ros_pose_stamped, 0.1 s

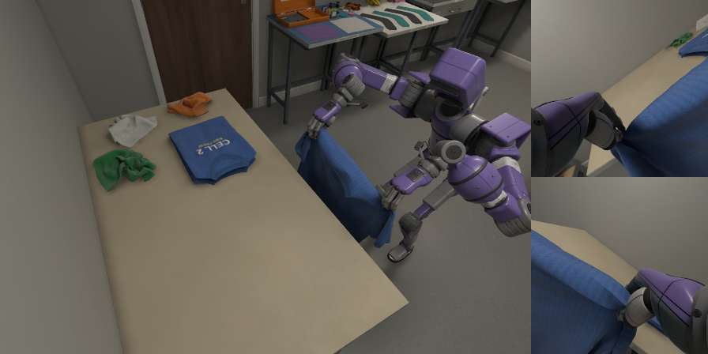R 598 -192 947, 26 2 -97, 96 9 26, 1, tips 10 46 121, 18 60 126, 4 64 127, -12 59 120. L 598 185 953, 26 0 -97, -97 0 -26, 0, tips 11 -49 120, 19 -58 125, 3 -57 126, -12 -51 122. Base. Camera 1237 516 1697, -34 -59 -73, -88 48 2
right_pose: {position: {x: 0.5981, y: -0.1923, z: 0.9471}, orientation: {x: 0.669, y: 0.732, z: 0.096, w: 0.088}}
right_gripper: {position: 0.0007}
right_thumb: {thumb_x: 0.0099, thumb_y: 0.0463, thumb_z: 0.1206}
right_index: {index_x: 0.0180, index_y: 0.0598, index_z: 0.1259}
right_middle: {middle_x: 0.0043, middle_y: 0.0642, middle_z: 0.1272}
right_ring: {ring_x: -0.0122, ring_y: 0.0589, ring_z: 0.1202}
left_pose: {position: {x: 0.5983, y: 0.1847, z: 0.9528}, orientation: {x: -0.699, y: 0.703, z: -0.093, w: 0.093}}
left_gripper: {position: 0.0000}
left_thumb: {thumb_x: 0.0110, thumb_y: -0.0486, thumb_z: 0.1205}
left_index: {index_x: 0.0193, index_y: -0.0576, index_z: 0.1253}
left_middle: {middle_x: 0.0028, middle_y: -0.0573, middle_z: 0.1259}
left_ring: {ring_x: -0.0124, ring_y: -0.0510, ring_z: 0.1220}
base: {forward: 0.0000, left: 0.0000, turn_left: 0.000}

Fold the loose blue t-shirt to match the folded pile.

right_pose: {position: {x: 0.5980, y: -0.1924, z: 0.9475}, orientation: {x: 0.669, y: 0.732, z: 0.097, w: 0.088}}
right_gripper: {position: 0.0000}
right_thumb: {thumb_x: 0.0190, thumb_y: 0.0731, thumb_z: 0.1057}
right_index: {index_x: 0.0197, index_y: 0.0363, index_z: 0.1149}
right_middle: {middle_x: 0.0045, middle_y: 0.0481, middle_z: 0.1197}
right_ring: {ring_x: -0.0120, ring_y: 0.0571, ring_z: 0.1196}
left_pose: {position: {x: 0.5982, y: 0.1849, z: 0.9530}, orientation: {x: -0.699, y: 0.702, z: -0.093, w: 0.093}}
left_thumb: {thumb_x: 0.0199, thumb_y: -0.0744, thumb_z: 0.1050}
left_index: {index_x: 0.0198, index_y: -0.0357, index_z: 0.1152}
left_middle: {middle_x: 0.0046, middle_y: -0.0455, middle_z: 0.1200}
left_ring: {ring_x: -0.0124, ring_y: -0.0515, ring_z: 0.1220}
base: {forward: 0.0014, left: 0.0000, turn_left: 0.000}
